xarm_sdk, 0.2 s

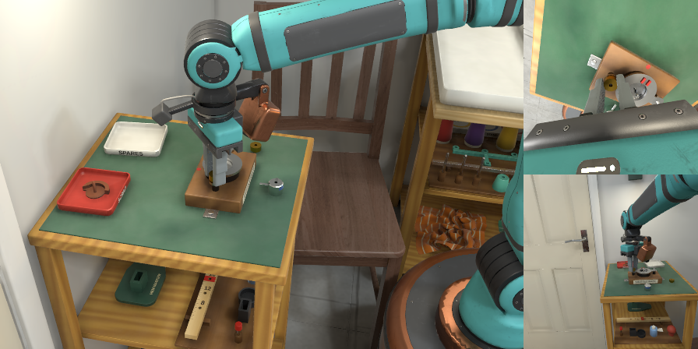R 681 61 905, 0 0 -100, 53 -85 0, 21. Camera 592 865 1523, 1 -79 -61, -100 -4 3
arm.set_servo_cartesian([681.1, 61.2, 905.0, 180.0, 0.1, 32.0])
arm.set_gripper_position(160)

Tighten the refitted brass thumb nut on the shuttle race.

arm.set_servo_cartesian([681.7, 61.1, 904.8, 180.0, 0.1, 29.4])
arm.set_gripper_position(3)
